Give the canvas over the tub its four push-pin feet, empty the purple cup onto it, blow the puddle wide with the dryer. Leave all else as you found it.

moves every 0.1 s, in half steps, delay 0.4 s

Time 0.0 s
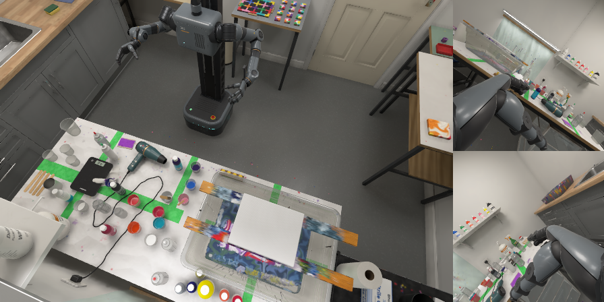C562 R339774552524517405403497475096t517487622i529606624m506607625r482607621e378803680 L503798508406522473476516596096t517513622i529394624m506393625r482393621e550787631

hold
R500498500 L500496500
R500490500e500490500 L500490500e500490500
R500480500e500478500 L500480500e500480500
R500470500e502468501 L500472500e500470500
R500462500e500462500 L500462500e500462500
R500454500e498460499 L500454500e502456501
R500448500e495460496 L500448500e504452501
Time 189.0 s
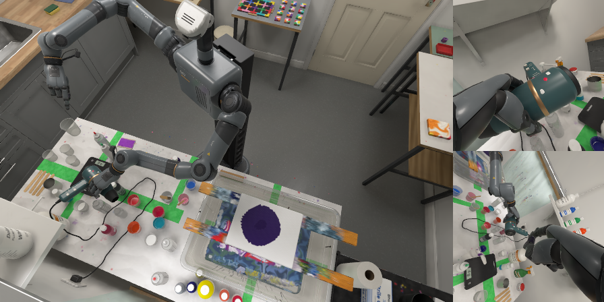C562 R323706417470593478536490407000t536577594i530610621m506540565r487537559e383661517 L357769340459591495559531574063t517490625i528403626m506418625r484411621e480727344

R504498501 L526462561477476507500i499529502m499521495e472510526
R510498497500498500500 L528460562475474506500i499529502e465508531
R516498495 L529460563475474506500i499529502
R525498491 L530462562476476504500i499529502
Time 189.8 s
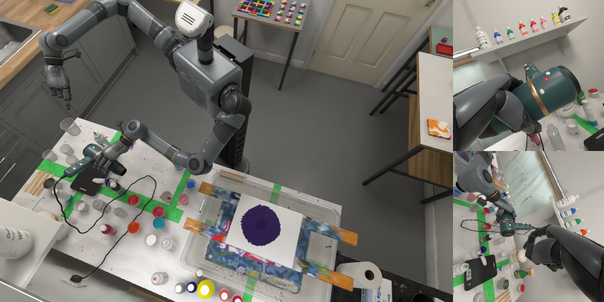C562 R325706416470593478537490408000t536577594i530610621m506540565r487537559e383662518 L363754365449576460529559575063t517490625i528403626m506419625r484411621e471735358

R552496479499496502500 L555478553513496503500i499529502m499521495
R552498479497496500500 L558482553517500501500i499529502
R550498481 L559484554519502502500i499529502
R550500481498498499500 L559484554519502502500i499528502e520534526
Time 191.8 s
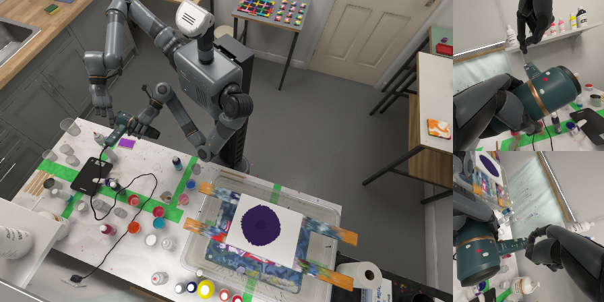C562 R372711397471592474542488410000t536577594i530610621m506540565r487537559e384660518 L396741401449582473518541589062t517490625i528404626m506419626r484411621e480756381

Li499528502m499520495
Li499528502m499520495
Li499528502m499520495
Li499528502m499520495
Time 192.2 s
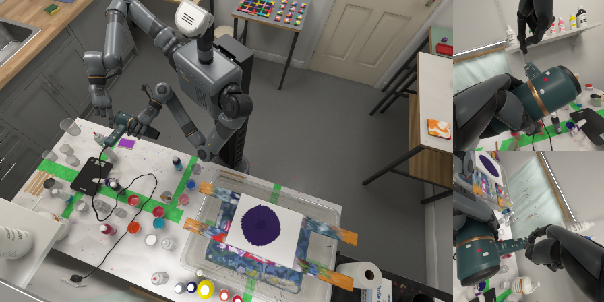C562 R372711397471592474542488410000t536577594i530610621m506540565r487537559e384660518 L396741400449582473518541589062t517490625i528404626m506419626r484411621e480756381

L501498498i499528502m499520495
Li499528502m499520495
Li499528502m499520495
Li499528502m499520495
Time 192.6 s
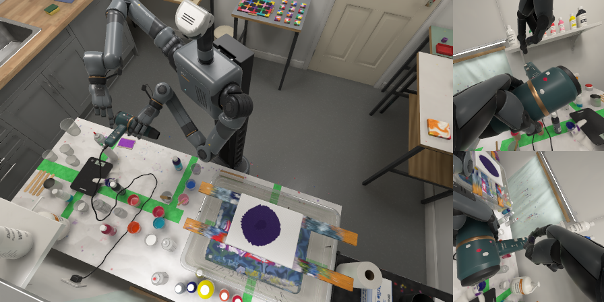C562 R372711397471592474542488410000t536577594i530610621m506540565r487537559e384660518 L396741400449582473518541589062t517490625i528404626m506419626r484411621e480756381

L502496501i499528502m499520495
R508512493e495500494 Li499528502m499520495
R519538482 Li499528502m499520495
R519550479 Li500528502m499520495
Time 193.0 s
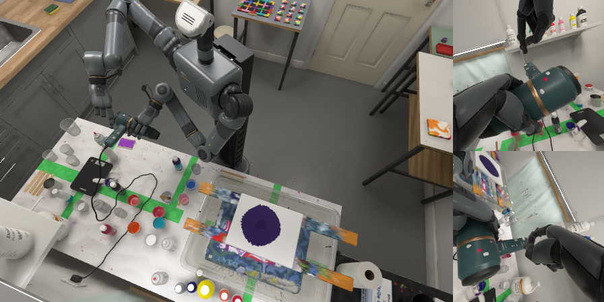C562 R372711397471592474542488410000t536577594i530610621m506540565r487537559e384660518 L396741400449582473518541589062t516490625i528404626m506419626r484411621e481756381

R507542485 Li500528502m499520495
R498534493498500499500 Li500528502m499520495
R494528498 Li500528502m499520495
R494520501 Li500528502m499520495
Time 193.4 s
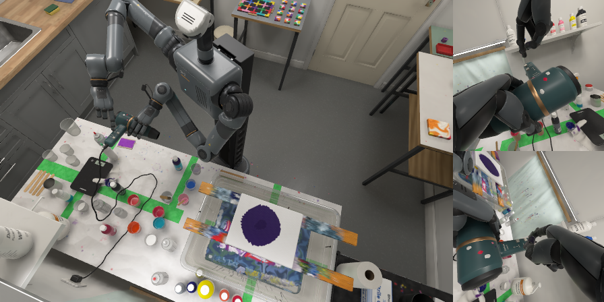C562 R373715395471592475542488410000t536577594i530610621m506540565r487537559e383660516 L396741400449582473518541589062t516490625i528404626m506419626r484411621e481756381

Li500528502m499520495
R502504504 Li500527502m499520495
R506504512 Li500527502m499520495
R507506521i500498500 Li500527502m499520495
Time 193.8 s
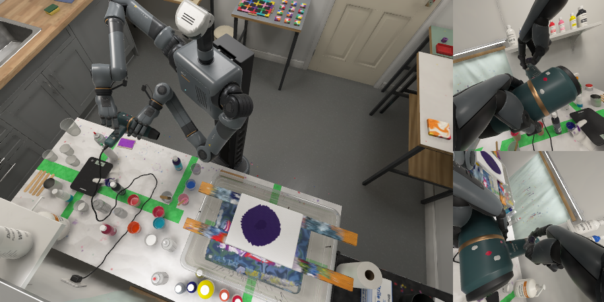C562 R373723392471592474541488410000t536577594i530610621m506540565r487537559e382658512 L396741400449582473518541590062t517490625i528404626m506419626r484411621e481756381

R506506525i500497501 Li500527502m499520495
R506508525 Li500527502m499521495
R507506523 Li500527502m499521494
R506506522i499494502 Li500527502m499521494
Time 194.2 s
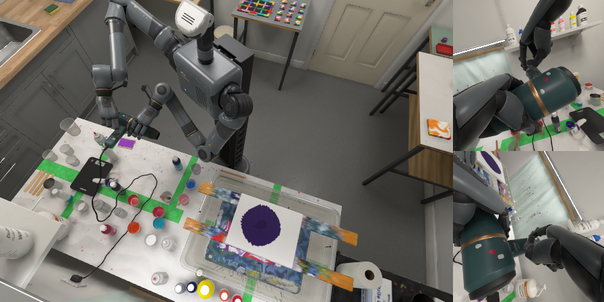C562 R373724394472592473541487410000t536577594i530612620m506540565r487537559e382660515 L396741400450582474518540590062t516490625i528404626m506419626r484411621e481756381

R506504522i499493503 Li500527502m499521494
R505504516i499493502 Li500527502m499521494
R503502510i499494502 Li500527502m499521494
R503494502 Li500527502m499521494
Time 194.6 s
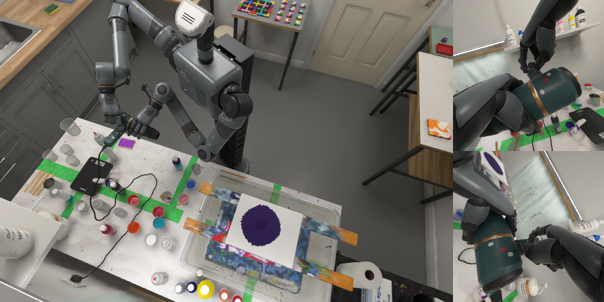C562 R375726398472592474541487410000t536577594i530614619m506540565r487537559e383663519 L395741401450582473519541589062t515490625i528404626m506418626r484411621e481756381

R504480495 Li500527502m499521494
R506468495i500497501 Li500527502m499521494
R510458500i500502500 Li500527502m499521494
R511466506i500504499 Li500527502m499521494
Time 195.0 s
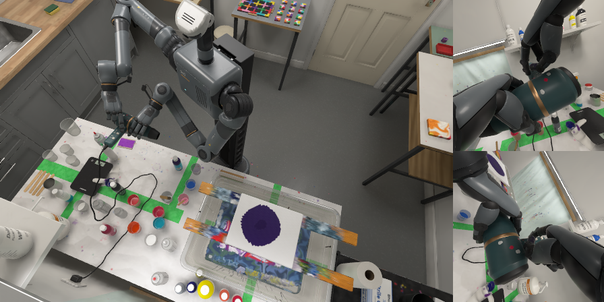C562 R375726402472592474541487410000t536577594i529609621m506540565r487537559e384667523 L395741400450582473519541589062t516490625i528404626m506419626r484411621e481756381

R506482505 Li500527502m499521494
Ri500502499 Lt507450490i500527502m499521494
Li500527502m499521494
Li500527502m499521494
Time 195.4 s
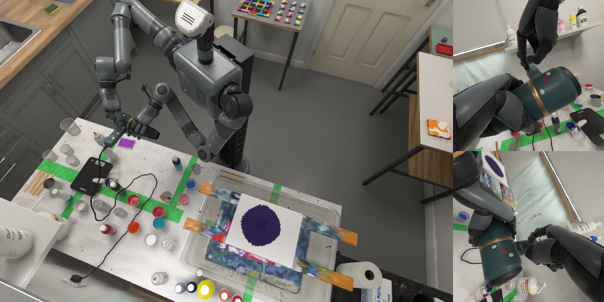C562 R376720401472592474541488410000t536577594i529606622m506540565r487537559e384667523 L396741400449582473518541590062t516490625i528404626m506419626r484411621e481756381

Li500527502m499521494
Li500527502m499521494
R503500500 Li500527502m499521494
R503500500 Lt507450490i500527502m499521494
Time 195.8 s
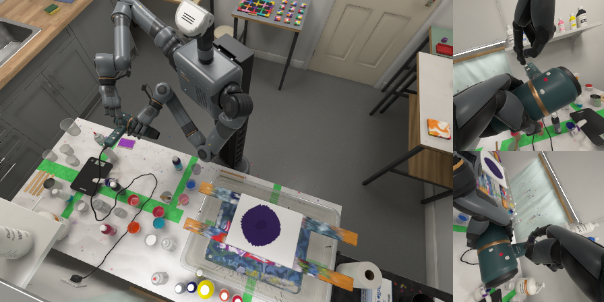C562 R377718402472592474541487410000t536577594i529609621m506540565r487537559e384667524 L396741400449582473518541589062t516490625i528404626m506419626r484411621e481756381

Li500527502m499521494
Li500527502m499521494
Li500527502m499521494
R501498498 Li500527502m499521494
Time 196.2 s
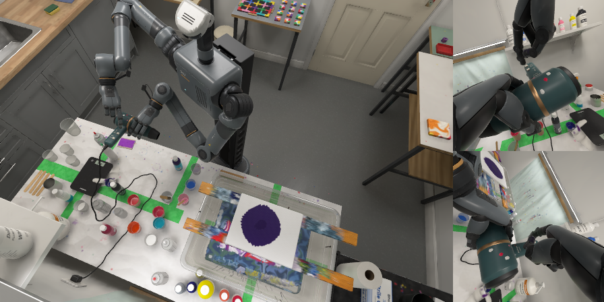C562 R377718401472592474541488410000t536577594i529609621m506540565r487537559e384667524 L396741400449582473518541589062t516490625i528404626m506419626r484411621e481756381

R491496483 Li500527502m499521494
R482494468 Li500527502m499520494
R481500462 Li500527502m499520494
R485510468 Li500527502m499520494
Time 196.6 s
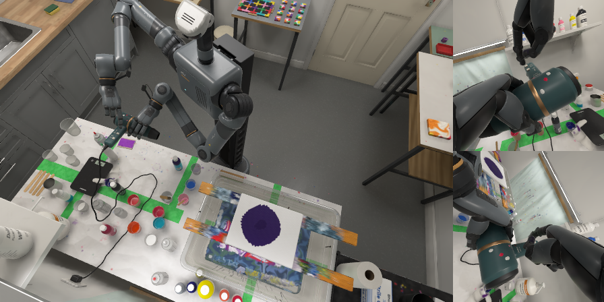C562 R377718401472592474541488410000t536577594i529609621m506540565r487537559e384667524 L396741400449582473518541589062t516490625i528404626m506419626r484411621e481756381

R488518480 Li500527502m499520494
R492524491500500500500 Li500527502m499520494
R494526498 Li500527502m499520495
R494524498 Li500527502m499520495
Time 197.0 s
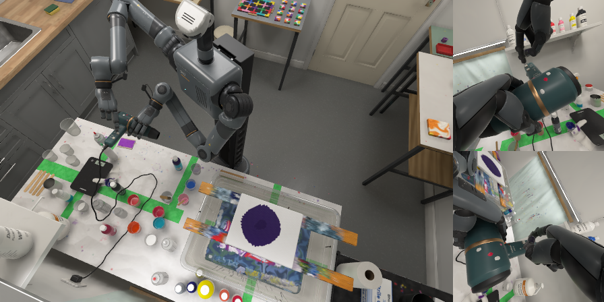C562 R374717396472592474542488410000t536577594i529609621m506540565r487537559e383660517 L396741400449582473518541589062t516490625i528404626m506419626r484411621e481756381

R496514499 Li500527502m499520494
R498506499 Li500527502m499520494
Li500527502m499520494
Li500527502m499520494
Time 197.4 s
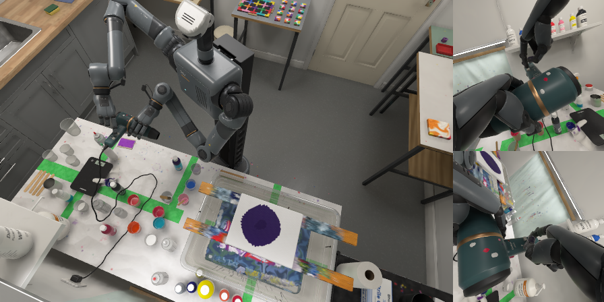C562 R372723393472592474541488410000t536577594i530610620m506540565r487537559e382657511 L396741400450582473518541589062t517490625i528404626m506419626r484411621e481756381

Li500527502m499520494
Ri500499501 Li500527502m499520494
R500502503 Li500527502m499520494
R503504510 Li500527502m499520494
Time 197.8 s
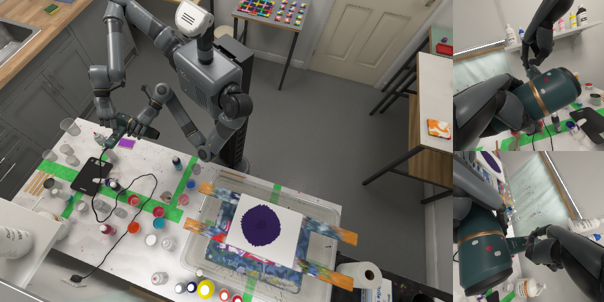C562 R371724392472592474542487410000t536577594i530611620m506540565r487537559e382657511 L395742400450582474518540590062t517490625i528404626m506419626r484411621e481756381

R504504518i500498501 Li500527502m499520494
R507506523i500498501 Li500527502m499520494
R506508525i500496501 Li500526502m499520494
R509510525 Li501526502m499520494
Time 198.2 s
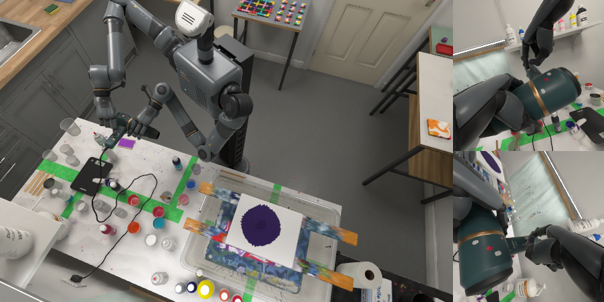C562 R371724392472592474542487410000t536577594i530611620m506540565r487537559e382657511 L395741400450582474518540590062t517490625i528404626m506419626r484411621e481756381

R510510523 Li501526502m499520494
R510510523i499493503 Li501526502m499520494
R510508523 Li501526502m499520494
R508508516i499492503 Li501526502m499520494
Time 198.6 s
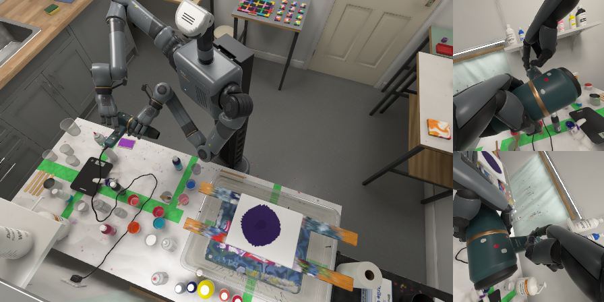C562 R372725397472592474541487410000t536577594i530614619m506540565r487537559e383662518 L396741401450582473519540590062t516490625i528404626m506419626r484411621e481756381

R508506509 Li501526502m499520494
R509494505i499488504 Li501526502m499520494
R513480503i499489504 Li501526502m499520494
R516468505i499488504 Lt509450489i501526502m499520494
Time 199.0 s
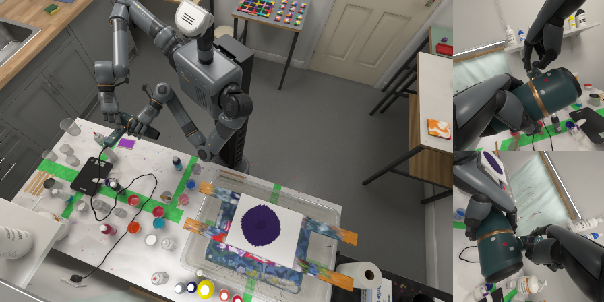C562 R373726400472592473540486409000t536577594i530615618m506540565r487537559e383665522 L396741401449582473519541589062t515490625i528404626m506419626r484411621e481756381

R514462505i499492503 Li501526502m499521494
R509474505i500502500 Li501526502m499520494
Ri501506498 Li501527502m499520494
Li501527502m499521494
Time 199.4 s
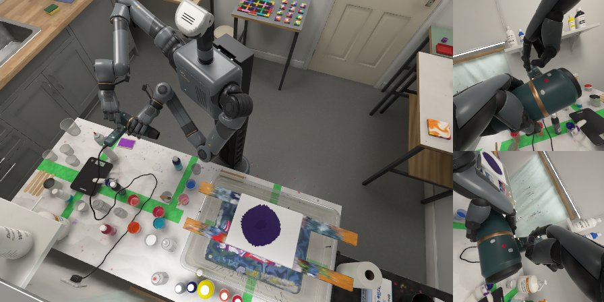C562 R374723401472592474540487409000t536577594i529607621m506540565r487537559e384666523 L395741400449582472518541589062t516490625i528404626m506418626r484411621e481755381

Ri500504498 Li501527502m499521494
Li501526502m499521494
Ri500501500 Li501526502m499521494
Li501526502m499521494
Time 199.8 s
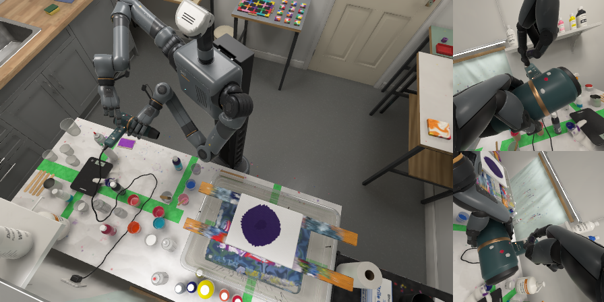C562 R376719402472592474541488410000t536577594i529606622m506540565r487537559e384667524 L396741400449582473518541589061t517489625i528404626m506418626r484411621e481756381

Li501526502m499521494
R499494502 Li501526502m499521494
R484476511 Lt505451489i501526502m499521494
R470456519 L505494494502502501500i501526502m499521494
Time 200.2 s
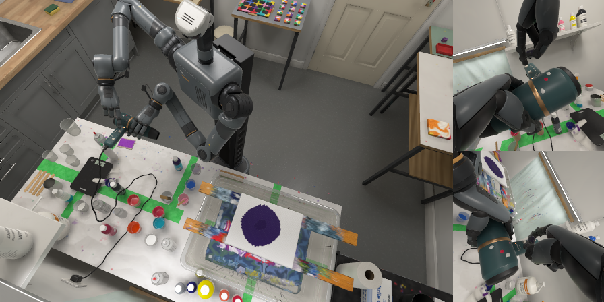C562 R375719402472592475541488410000t536577594i530610620m506540565r487537559e384667524 L395741400449582473518541589061t518489625i528404626m506418626r484411621e481756381

R459456529 L514484463509506502500i501526502m499521494
R451466533 L524472430516510502500i501526502m499521494
R446478534 L530466412520512503500i501526502m499521494
R442488536 L533466406522512502500i501526502m499521494e556506460
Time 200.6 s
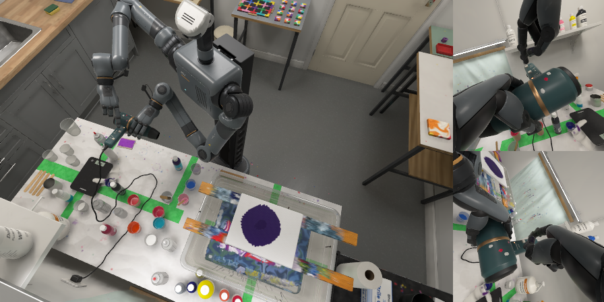C562 R373715403472592474542488410000t536577594i530610621m506540565r487537559e385669526 L396741400449582473518541590061t517489625i528404626m506418626r484411621e481756381

R436492539502502501500e506520515 L531466408522512502500i501526502m499521494e553502465
R439494539e507512511 L528464412519512502500i501526502m499521494e547502476
R465496526 L528464415519512502500i501526502m499521494e541502484
R490498510 L529466414520512503500i501526502m499521494e533502487
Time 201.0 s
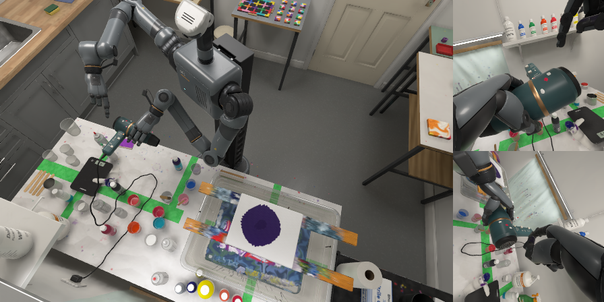C562 R364709410472592474542487410000t536577594i530610621m506540565r487537559e385674529 L399737388447584486524531592061t517488625i528404626m506418626r484411621e490757375

L530466409519512505500i501526502m499521494
L531466405519512502500i501526502m499521494
L530466407519512502500i501526502m499521494
L529466411520510503500i501526502m499521494
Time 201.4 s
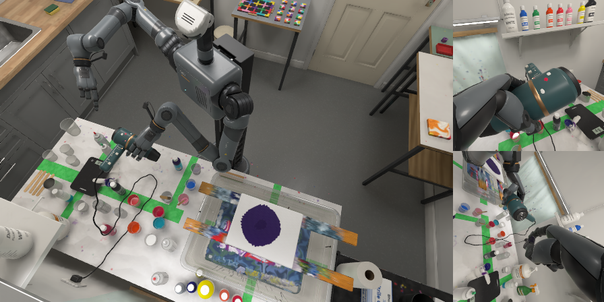C562 R352708417472592474542487410000t536577594i530610621m506540565r487537559e386678532 L405730369447585506533515593061t517488625i528404626m506418626r484411621e500758369

L536470421518510504500i501526502m499521494
L544476433518512504500i501526502m499521494
L554482443516512505500i501526502m499521494e512492481
L566486455514512505500i501526502m499521494e542490472
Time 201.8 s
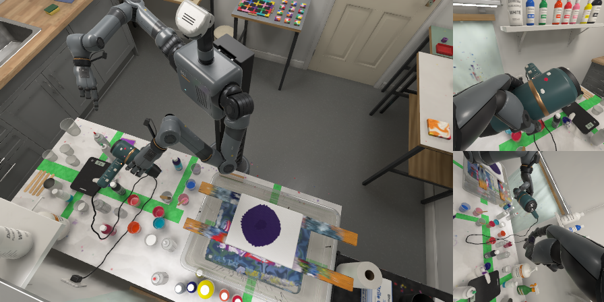C562 R352707417472592474541488410000t536577594i530610621m506540565r487537559e386678532 L412723349448581525543500590061t517488625i528404626m506418626r484411621e502757367

L579492467514512505500i501526502m499521494e575492472
L586498481512512507500i501526502m499521494e596492481
L593502491512512507500i501526502m499521494e609492494
L595504498512514507500i501526502m499521494e613488504
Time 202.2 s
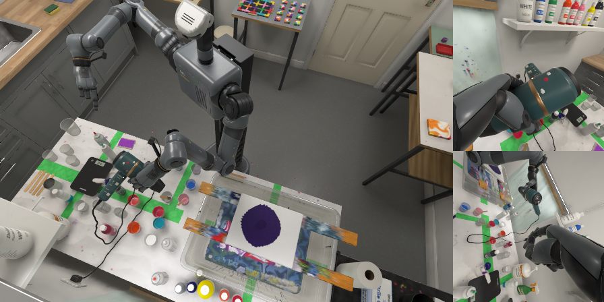C562 R352708417472592474541488410000t536577594i530610621m506540565r487537559e386678532 L420719334449575542552488585061t517488625i528404626m506418626r484411621e501755363

L595504498513514510500i501526502m499521494e612484516
L595506498514514508500i502526502m499521494e604480523
L596506497512514507500i502526502m499521494e589480526
L595506495512514507500i502526502m499521494e576482529
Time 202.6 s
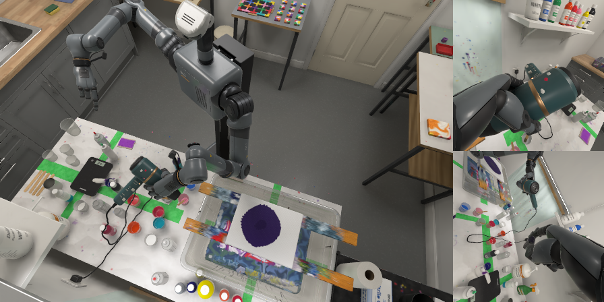C562 R352707417472592474541488410000t536577594i530610621m506540565r487537559e386678532 L439718330451568554560482578061t517488625i528404626m506418626r484411621e520753359

L594506497514514508500i502526502m499521494e571478530
L595508498514514508500i502526502m499521494e568474530
L596508497512514507500i502526502m499521494e572462531
L596508497512514507500i502526502m499521494e566460529
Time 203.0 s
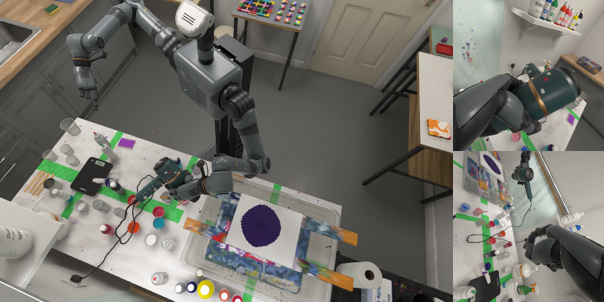C562 R352707417472592474541488410000t536577594i530610621m506540565r487537559e386678532 L460719330453560565569479569061t517488625i528404626m506418626r484411621e542749364

L596508497513514510500t505452489i502526502m499521494e561458530
L595510495511512511500i502526502m499521494e558456530
L595510495509510515500i502526502m499521494e549460531
L595510498505510519500i502526502m498521494e537470531
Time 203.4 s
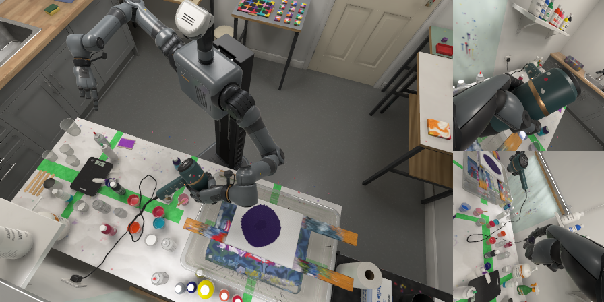C562 R352707417472592474541488410000t536577594i530610621m506540565r487537559e386678532 L483720329458550576578476558061t517488625i528404626m506418626r484411621e561741372

L597510499500506526500i502526502m498521494e530476533
L591512500498504529500i502526502m498521494e517492531
L558510500500502520500i502526502m498521494e503504515
Li502526502m498521494
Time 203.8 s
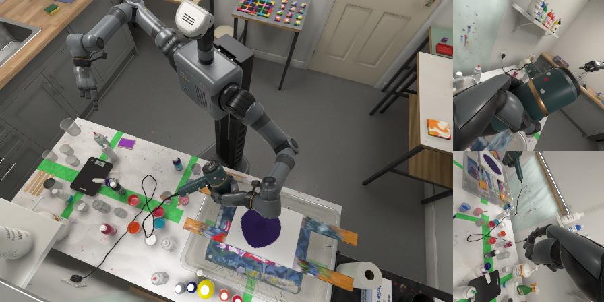C562 R352707417472592474541488410000t536577594i530610621m506540565r487537559e386678532 L501722329461541582584479550061t516488625i528404626m506418626r484411621e570735377

Li502526502m498521494
Li502526502m498521494
Li502526502m498521494
L502498501i502526502m498521494
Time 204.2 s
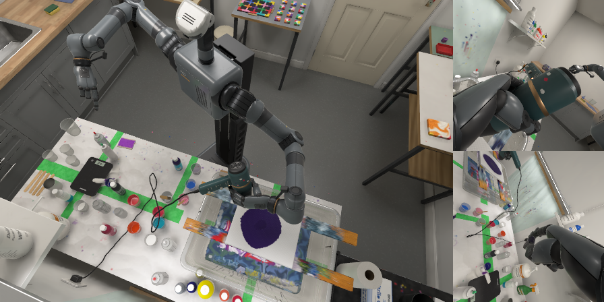C562 R353707417472592474541488410000t536577594i530610621m506540565r487537559e386678532 L519723329457534584588495548060t516488625i528404626m506418626r484411621e574732384

R502498501 Li502526502m498521494
Li502526502m498521494
Li502526502m498521494
R497500500 Li502526502m498521494
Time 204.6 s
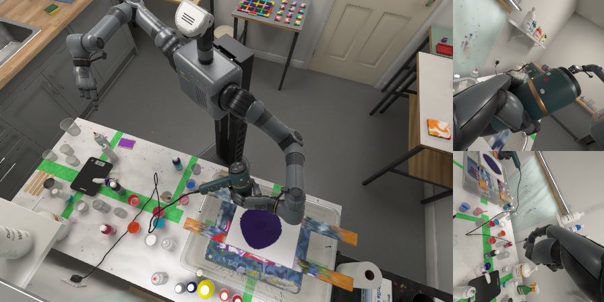C562 R352708417472592474541488410000t536577594i530610621m506540565r487537559e386678532 L518724329457534584588494547060t516488625i528404626m506418626r484411621e574732383

Li502526502m498521494
Li502526502m498521494
Li502526502m498521494
Li502526502m498521494
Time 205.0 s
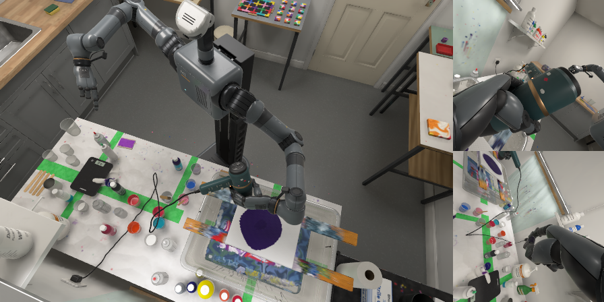C562 R352707417472592474541488410000t536577594i530610621m506540565r487537559e386677532 L519724329457533584588494547060t516488625i528404626m506418626r484411621e574732383

Lt506452489i502526502m498521494
R499500502 L501496506502500501500i502526502m498521494
L501494511504498501500i502526502m498521494
L503494515507496501500i502526502m498521494
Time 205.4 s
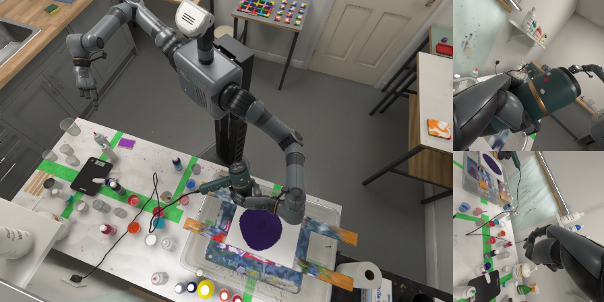C562 R352707417472592474541488410000t536577594i530610621m506540565r487537559e386677532 L519724329457534584588494547060t516488625i528404626m506418626r484411621e574732383

L504494518507496501500i502526502m498521494
L504494518506496502500i502526502m498521494
L505496516506496502500i502526502m498521494
L507496513i502526502m498521494
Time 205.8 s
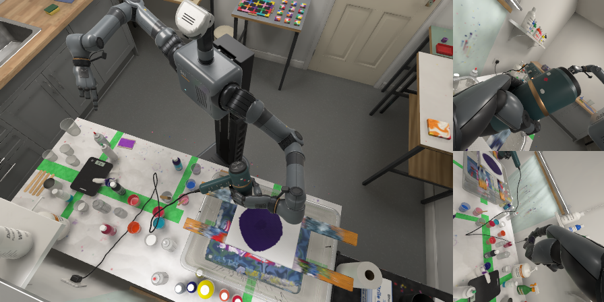C562 R352707417472592474541488410000t536577594i530610621m506540565r487537559e386677532 L519723330457532584588493548060t516488625i528404626m506418626r484411621e575732385

L511498511501498498500i502526502m498521494
L515498509498496496500i502526502m498521494
L518498506495496496500i502526502m498521494
L516500505494496498500t507452489i502526502m498521494
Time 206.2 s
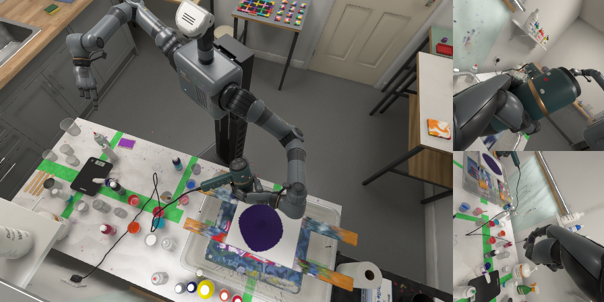C562 R352707417472592474541488410000t536577594i530610621m506540565r487537559e386677532 L520722333454527584586491550060t516488625i528404626m506418626r484411621e576733389

L513500503494498498500i502526502m498521494
L510500497494500498500i502526502m498521494
L505500491493502499500i502526502m498521494
L499502489493502499500i502526502m498521494
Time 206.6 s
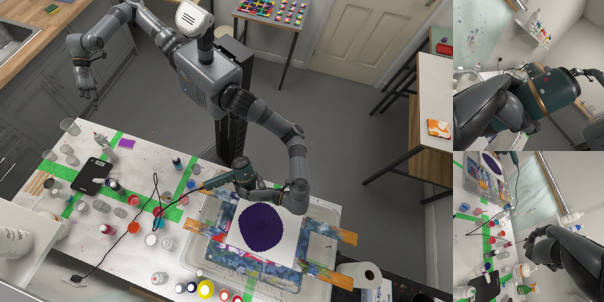C562 R352707417472592474541488410000t536577594i530610621m506540565r487537559e386677532 L523722335452530583584489553060t516488625i528404626m506418626r484411621e577732393

L495502486493504499500i502526502m498521494e505488486
L497502485492504501500i502526502m498521494e509480485
L497502485493504502500i502526502m498521494e507482485
L495502486493504502500t505452489i502526502m498521494e502488484
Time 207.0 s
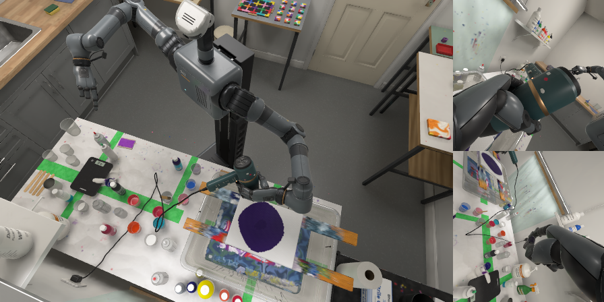C562 R352707417472592474541488410000t536577594i530610621m506540565r487537559e386677532 L525723335453534581584490553061t517488625i528404626m506418626r484411621e577732392

L497502485493504502500i502526502m498521494
L495502484493506502500i502526502m498521494
L494502485493506502500i502526502m498521494
L494502485495504504500i502526502m498521494
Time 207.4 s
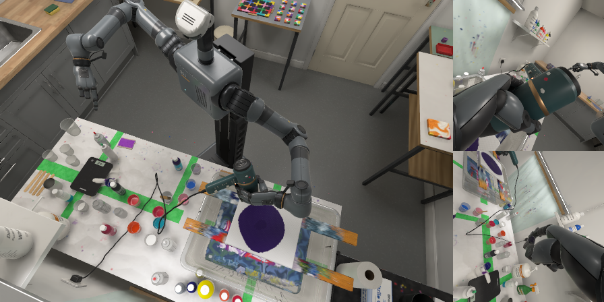C562 R352707417472592474541488410000t536577594i530610621m506540565r487537559e386678532 L524724331455538581586492551061t517488625i528404626m506418626r484411621e578729389

L494502485495504504500i502526502m498521494
L498500486495504504500i502526502m498521494
L501500488494504501500i503526502m498521494
L506502495493502499500i503526502m498521494
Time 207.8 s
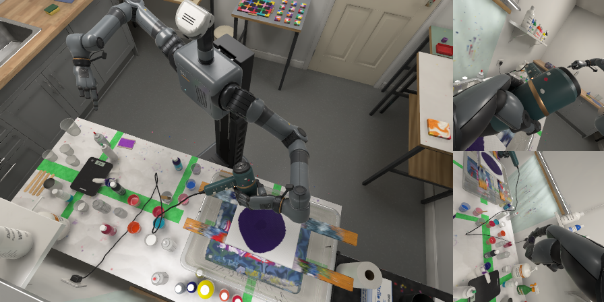C562 R352707417472592474541488410000t536577594i530610621m506540565r487537559e386678532 L523725328458541581588496548060t516488625i528404626m506418626r484411621e577728385

L513504500493500499500i503526502m498521494e509488507
L516504505493498499500i503525502m498521494e516482515
L518502509494496498500i503525502m498521494e515484519
L515500509497496498500i503525502m498521494e511490519
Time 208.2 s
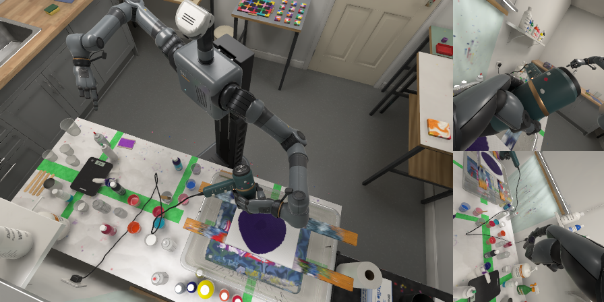C562 R352707417472592474541488410000t536577594i530610621m506540565r487537559e386678532 L523726325460544580589498545060t516488625i528404626m506418626r484411621e576728381

L511498511498496499500i503525502m498521494
L507496513501496498500i503525502m498521494
L503494515504494498500i503525502m498521494
L503494515506494499500i503525502m498521494
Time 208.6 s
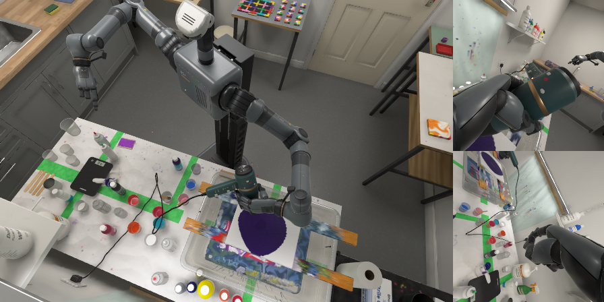C562 R352707417472592474541488410000t536577594i530610621m506540565r487537559e386678532 L526727325460548578589499547060t516488625i528404626m506418626r484411621e579725384

L503492515507496501500i503525502m498521494
L502492514507496501500i503525502m498521494
L502492514506494499500i503525502m498521494
L502494514506494499500t506452489i503525502m498521494
